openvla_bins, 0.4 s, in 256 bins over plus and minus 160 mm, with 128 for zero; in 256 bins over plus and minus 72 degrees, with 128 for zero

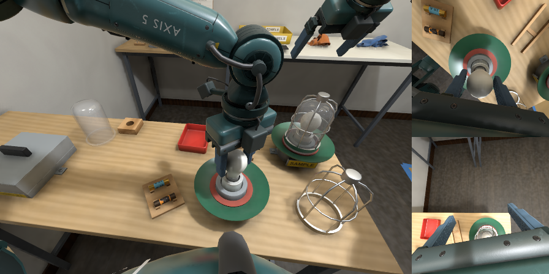R 279 -212 434, -3 28 96, 100 -7 5, 110. L 58 54 360, 0 74 67, 87 -33 37, 55. Base. Head 7 42. Camera 406, 0 -74 -67

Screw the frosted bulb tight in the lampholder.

128 128 128 128 128 128 255 129 127 127 128 77 82 127 128 128 128 128 128
